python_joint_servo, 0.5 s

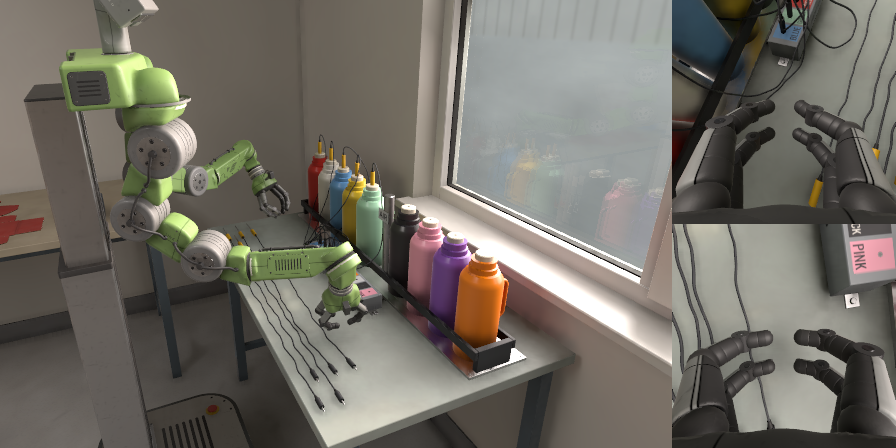R joints 28 -26 67 54 64 -117 21, 455 -277 40, 18 37 -91, 98 -16 13, 20, tips 18 -18 130, 18 18 130, -18 18 131, -18 -18 131. L joints 40 -8 64 43 83 -126 28, 506 352 117, 33 -51 -79, -93 -33 -18, 21, tips 19 19 147, 18 -18 147, -18 -18 147, -18 19 147. Torso joints 688. Base. Camera -20 -1279 791, 39 83 -39, 91 -42 -1
right.servo_j([0.484, -0.452, 1.163, 0.946, 1.108, -2.041, 0.374])
right.gripper.move(0.020)
right.move_thumb(0.018, -0.018, 0.130)
right.move_index(0.018, 0.018, 0.130)
right.move_middle(-0.018, 0.018, 0.131)
right.move_ring(-0.018, -0.018, 0.131)
left.servo_j([0.690, -0.140, 1.124, 0.746, 1.446, -2.207, 0.493])
left.gripper.move(0.021)
left.move_thumb(0.019, 0.019, 0.147)
left.move_index(0.018, -0.018, 0.147)
left.move_middle(-0.018, -0.018, 0.147)
left.move_ring(-0.018, 0.019, 0.147)
torso.move(0.688)
base.move(0.000, 0.000, 0.000)

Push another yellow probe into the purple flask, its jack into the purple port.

right.servo_j([0.505, -0.394, 1.119, 0.976, 0.802, -2.113, 0.219])
right.move_thumb(0.018, -0.018, 0.131)
left.servo_j([0.645, -0.159, 1.074, 0.846, 1.129, -2.258, 0.361])
left.move_thumb(0.019, 0.018, 0.147)
left.move_middle(-0.018, -0.019, 0.147)
